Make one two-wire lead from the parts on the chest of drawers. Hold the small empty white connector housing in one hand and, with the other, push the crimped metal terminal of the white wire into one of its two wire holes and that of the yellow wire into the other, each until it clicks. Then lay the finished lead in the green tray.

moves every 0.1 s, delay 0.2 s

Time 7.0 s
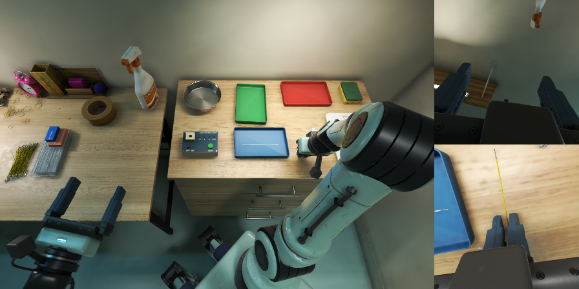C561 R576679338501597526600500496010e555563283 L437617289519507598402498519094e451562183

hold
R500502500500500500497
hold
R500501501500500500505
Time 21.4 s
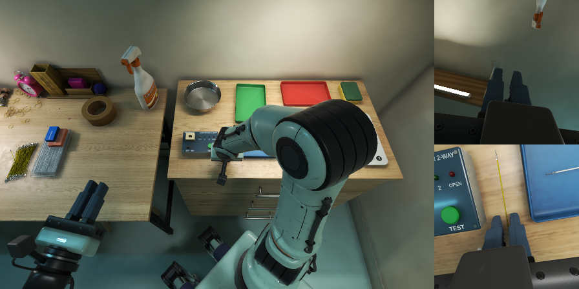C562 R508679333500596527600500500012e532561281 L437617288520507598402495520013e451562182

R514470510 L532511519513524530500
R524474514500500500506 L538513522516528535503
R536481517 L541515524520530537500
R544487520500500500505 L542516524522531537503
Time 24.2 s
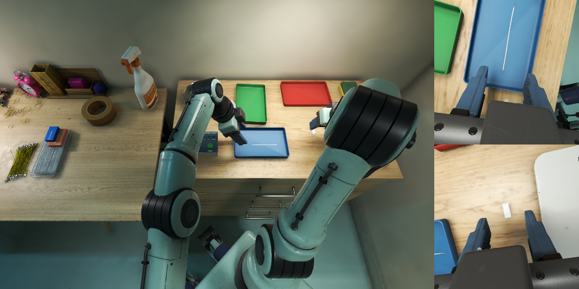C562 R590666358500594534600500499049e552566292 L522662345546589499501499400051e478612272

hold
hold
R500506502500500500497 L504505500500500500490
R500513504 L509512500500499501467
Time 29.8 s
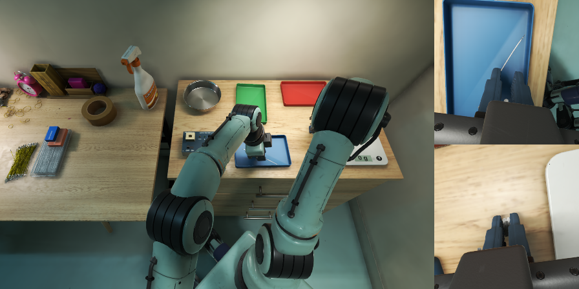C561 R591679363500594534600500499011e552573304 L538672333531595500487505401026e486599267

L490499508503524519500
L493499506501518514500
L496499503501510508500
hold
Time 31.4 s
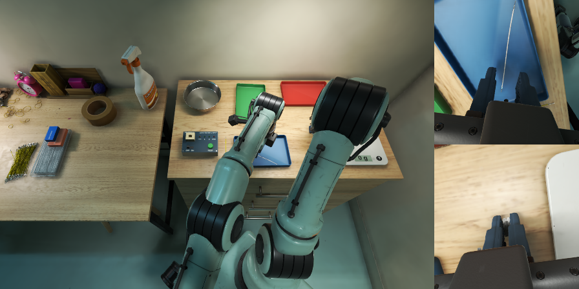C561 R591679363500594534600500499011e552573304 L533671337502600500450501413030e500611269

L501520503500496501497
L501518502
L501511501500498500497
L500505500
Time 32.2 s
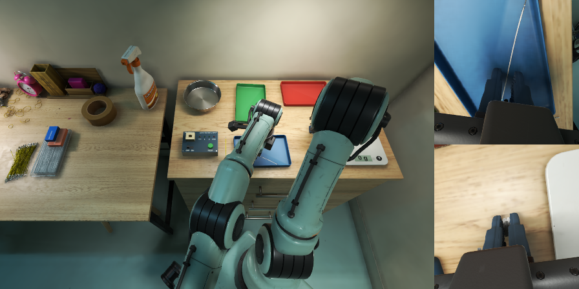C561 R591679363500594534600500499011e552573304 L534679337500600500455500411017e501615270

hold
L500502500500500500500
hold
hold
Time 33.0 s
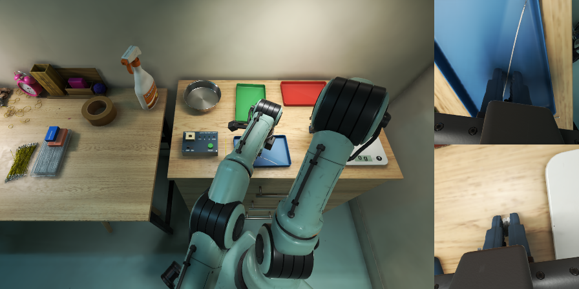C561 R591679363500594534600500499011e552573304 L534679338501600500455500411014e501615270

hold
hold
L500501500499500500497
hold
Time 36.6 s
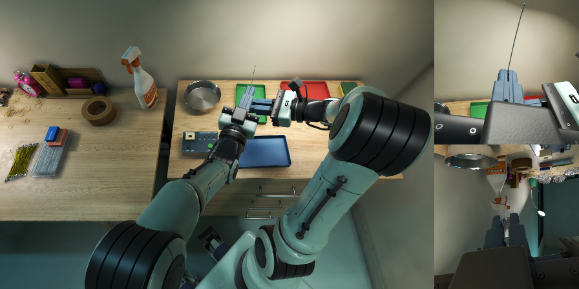C562 R523636356413534536466512407011e552564287 L523617355534487593594500466000e478577248

hold
hold
R500500500499500500500 L499500499
hold
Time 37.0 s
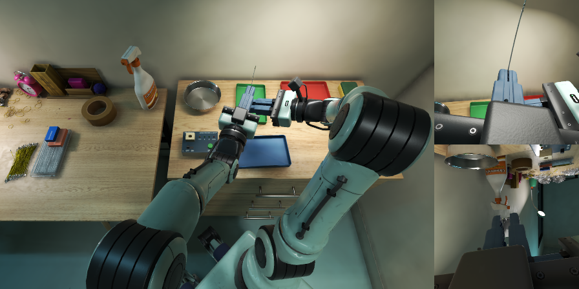C562 R523636357413534536466512407011e552564287 L523617355534487593594501466000e478577249

hold
hold
hold
L500501500499500499500
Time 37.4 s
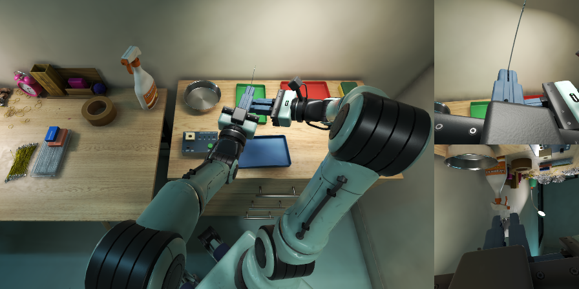C562 R523636357413534535466511407011e552564287 L523617355534487593594501466000e478577249

L500503501
L499505501499500498500e502501502
L498507502499501497500e502503503
L499507501499501497500e502503503
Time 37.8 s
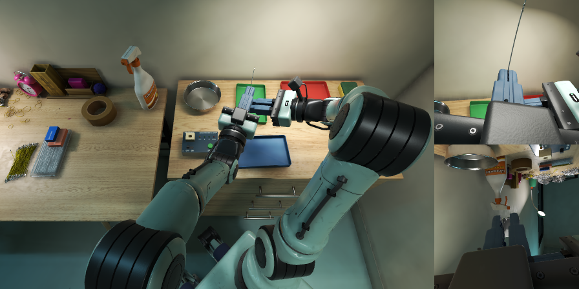C562 R523636357413534535466511407011e552564287 L523617355534488593594499466000e478577249

L500508501
L500509501
L500511501
L500511501
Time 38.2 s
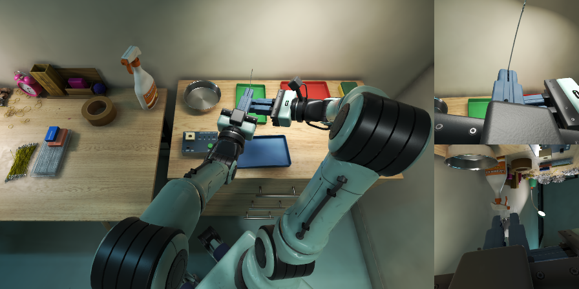C562 R523636357413534535466511407011e552564287 L522620356534487593594496465000e479578250

L501509501
hold
hold
L500501500
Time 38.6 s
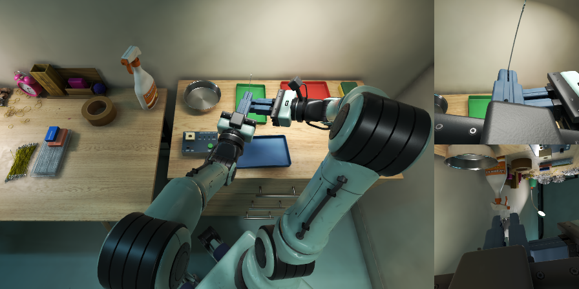C562 R523636357413534535466511407011e552564287 L522623356534487593594496465000e479579252

hold
hold
R500500500500500500495 L500500500500500500510
R500500500500500500495 L500500500500500500507
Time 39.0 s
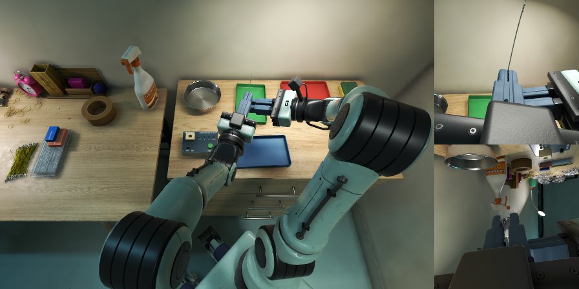C562 R523636357413534535466511407011e552564287 L522624356534487593594496465000e479580252

R500500500500500500495 L501500501499500501500
L501501502499499502500
L502500502500499503500
hold
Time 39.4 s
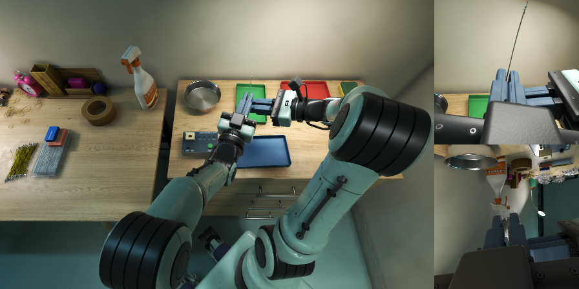C562 R523636357413534535466511407010e552564287 L523624356534488593594497465005e479580252

L500500500500500501500
L499501500
L499501500500500500495
hold
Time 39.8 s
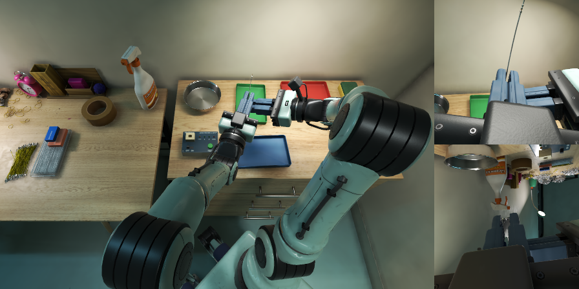C562 R523636357413534535466511407010e551564287 L523624357534489593594499466005e480580252

hold
L500500500
hold
L500502501499500500500
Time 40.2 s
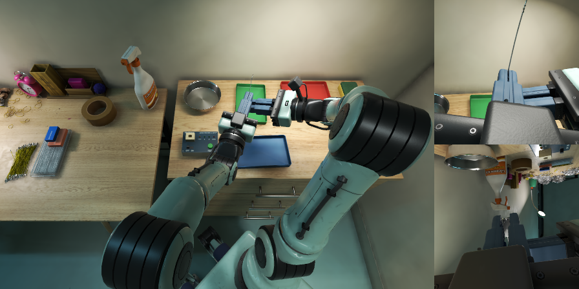C562 R523636357413534535466511407010e552564287 L523624357534489593594499466000e480580252

L500504501498500500500
L500508501497500500500
L501512502497500499500
L501515502496500499500
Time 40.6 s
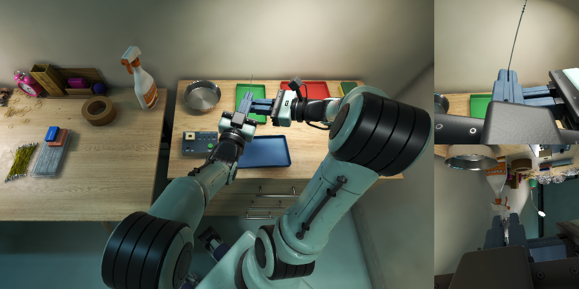C562 R523636357413534536466511407010e552564287 L523624357534489594594498466000e480580252

L501518502495501500500
L501518502495501500500
L501519501495501501500
L501517501
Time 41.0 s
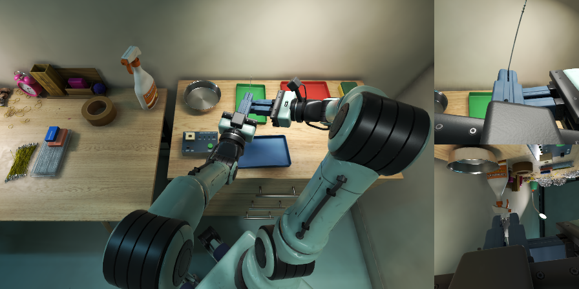C562 R524638357414536536466511407010e551564287 L523626357534491594594496466000e480580253

hold
hold
hold
L500511500
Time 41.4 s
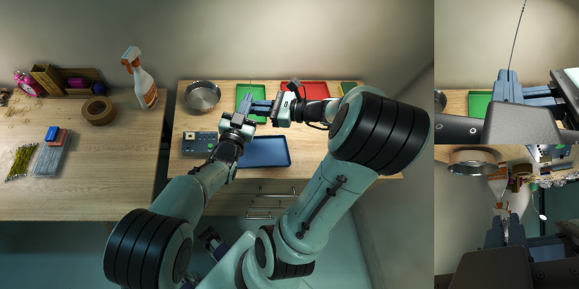C562 R524638357414537536466511407010e551564287 L523627358534491594594496465000e480581253

L500507499497500502500
L500501499498500502500
L500496498499499503500
L500494498500500503500
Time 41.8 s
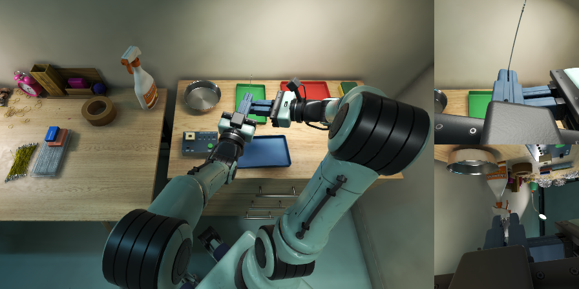C562 R523638357414536535466511407010e551564287 L523626358534491594594496465000e479581253

L500494498500500502500
L500496498500500501500
L500497499
hold
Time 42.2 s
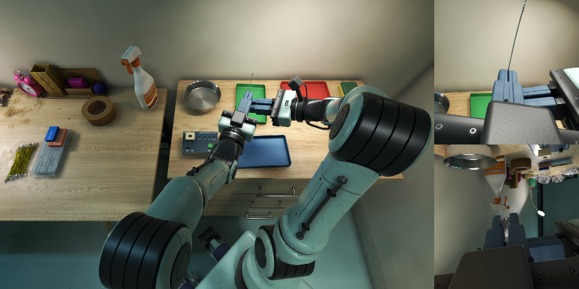C562 R523636356413534535467511406010e552564287 L523624357534491594594498466000e479580252

hold
L500498499500500500512
hold
hold
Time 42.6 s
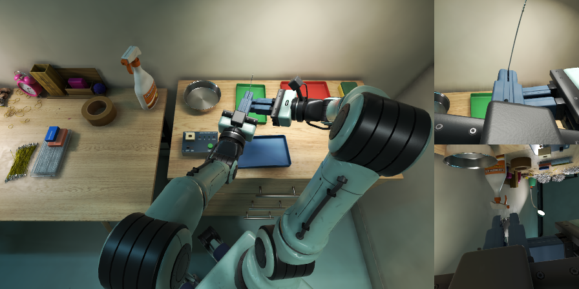C562 R523636356413533535467511406010e552564287 L523624357534491594594499466000e479579251

hold
L499500497500500500504
L497499491
L493501483496500501515
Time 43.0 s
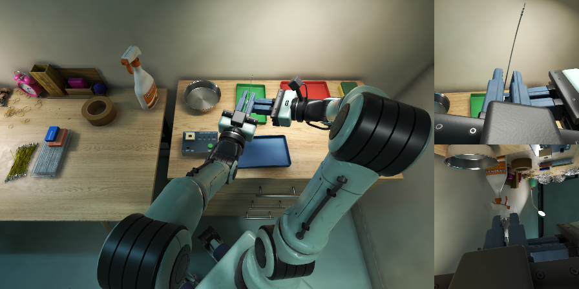C562 R523636357413534536466511407010e552564287 L523624357534491594594499466017e479579251

L490505474489500502500
L487515469478500504505
L486526466467499505500
L485535465457497507506
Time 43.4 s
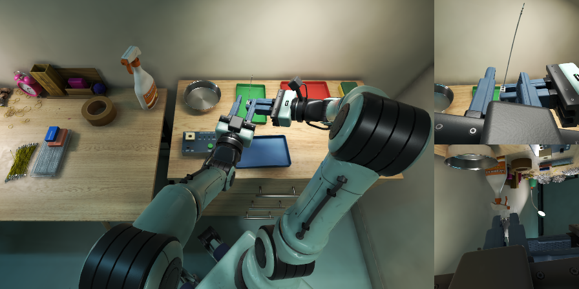C562 R523636357413534535466511406010e551564287 L520625351534498594594497466037e477576247

L484541464450496509500
L485544463447495509504
L487546464446495510500e540495489
L488546466447493511500e546507507
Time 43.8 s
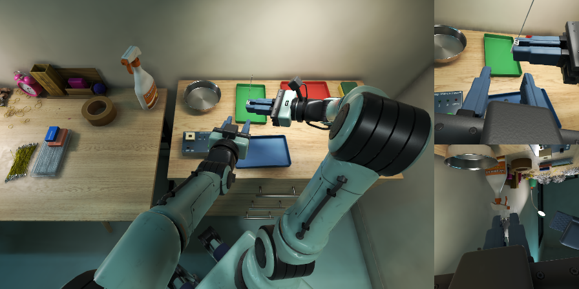C562 R523636357413534535466511406010e552564287 L515636339528546584596490473047e474567235

L487547469447491513500e540520527
L486547472450490514504e534531541
L487545476455490514500
L489539481465493512500
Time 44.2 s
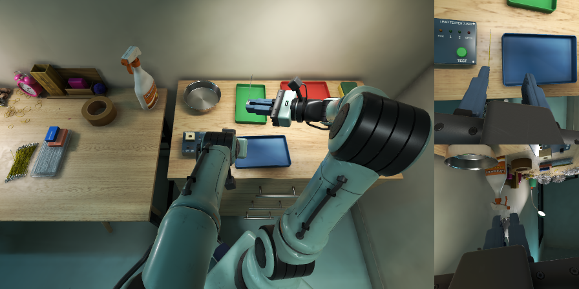C561 R524636357413534536466511407010e552564288 L512652328516589542599489487051e487568235

L493530486476495508500
L496520492486497504500
L498510496
hold
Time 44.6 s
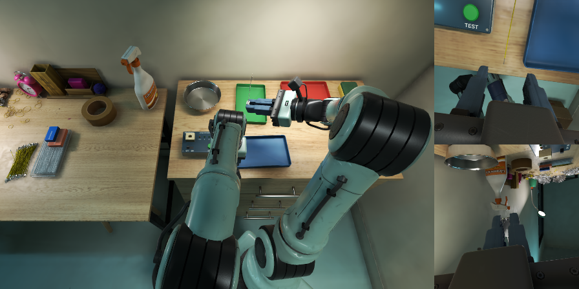C562 R523636356413534535466511407010e551564287 L508665321501600505600499499051e495579248

hold
hold
L500505509500501501500
L500511518500501501473
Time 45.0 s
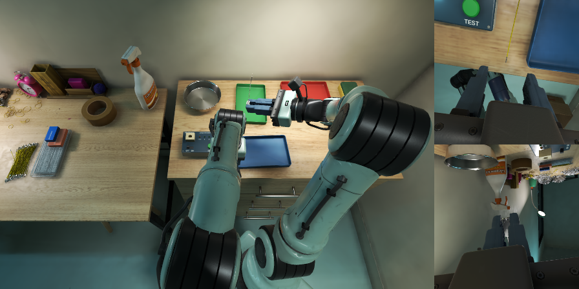C562 R523636357413534535466511407010e552564287 L508666321500600501600500500051e496582251

L500521527500502501500
L500528528500501500467
L500531521500501500500
L500529511
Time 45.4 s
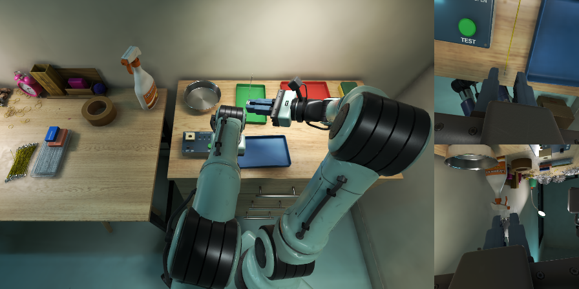C562 R523636357413534535466511407010e551564287 L508670327499600501600501498013e496587255

L500521504
L500513501
hold
hold
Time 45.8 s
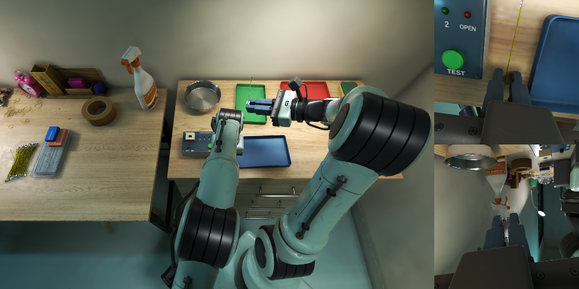C562 R523636357413534535466511407010e552564287 L507680331499600501600501498013e497595261

hold
L500502500500500500497
hold
L500501500500500500497
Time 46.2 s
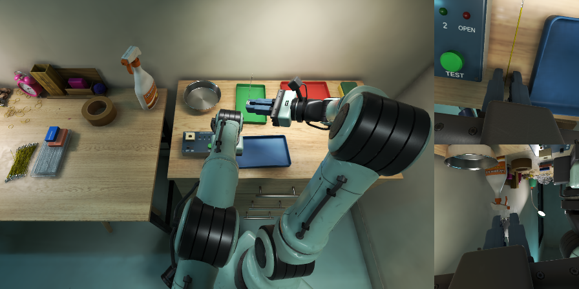C561 R524636357413534536466511407010e552564288 L508680332500600501600500497013e497595262

hold
L499501500500500500497
hold
hold
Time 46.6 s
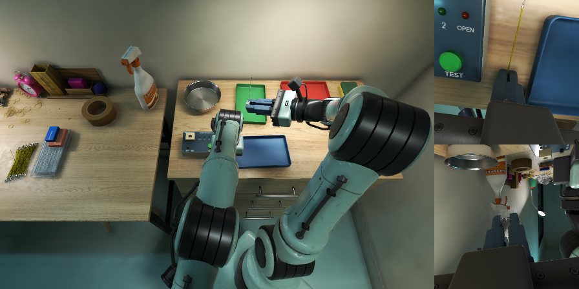C562 R523636357413534535466511407010e551564287 L508680331500600501600500498001e497595261

hold
L500497500
L500491500
L501481501504501499500
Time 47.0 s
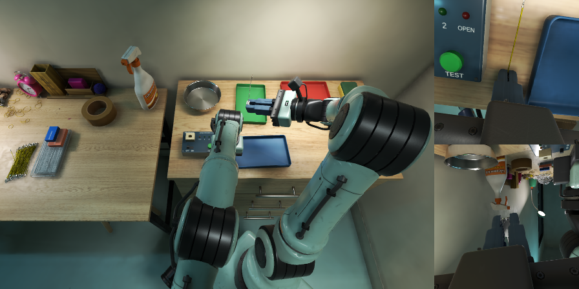C562 R523636357413534535466511407010e551564287 L508680331500600501600500498000e496595261

L502471503508502498500
L504463506518504494500
L507458509528505491500
L510453512539507488500
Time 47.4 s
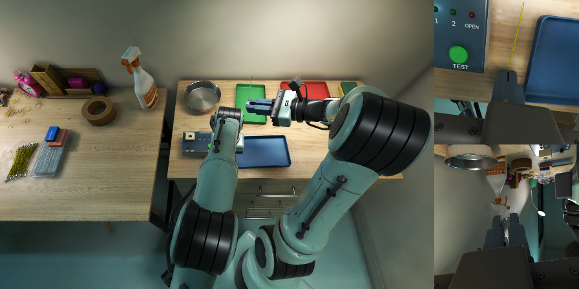C562 R523636356413534535466511406010e551564287 L508674332501600506600499497000e496592259

L511450514545508487500
L511447515549509487500
L511445515551508488500
L511441515552507489500
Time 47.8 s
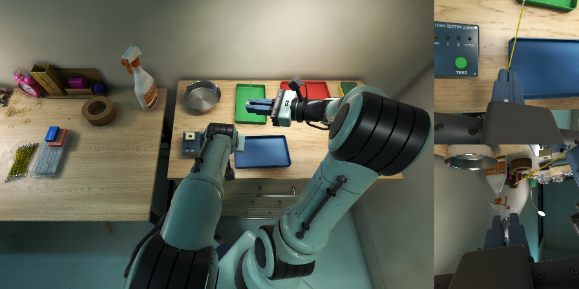C561 R524636357413534536466511407010e552564288 L512658337517586548598489485000e489575246

L513436515553505490500
L514432516552504490500
L515433517550503490500
L515443521542502492500
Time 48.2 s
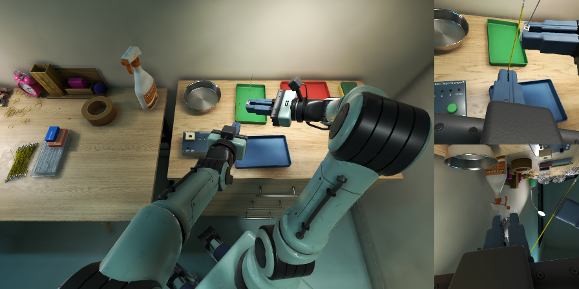C561 R524636357413534536466511407010e552564288 L516638342530541586595491470000e475568237

L515457524533501494500
L514475526520501496500
L511491525511501498500
L507500519504500499500
